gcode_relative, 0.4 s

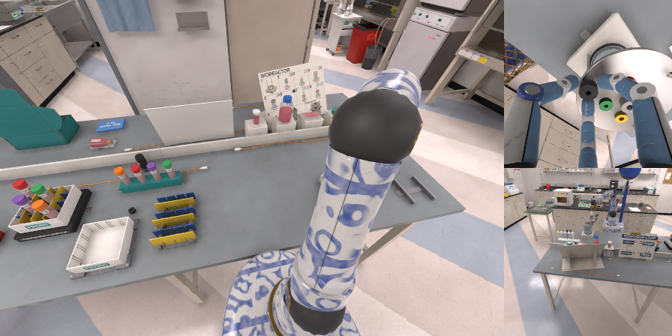R 384 -291 206, 0 0 -100, 28 -96 0, 28, tips 0 -22 147, 20 11 147, -19 11 146. Base. Head -12 48. Camera 17 135 690, 66 -14 -74, -21 -98 0

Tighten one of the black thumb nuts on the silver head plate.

G91 G1 X-0.1 Y-0.2 Z0.7 A0.1 B-0.3 C50.9 S28.6
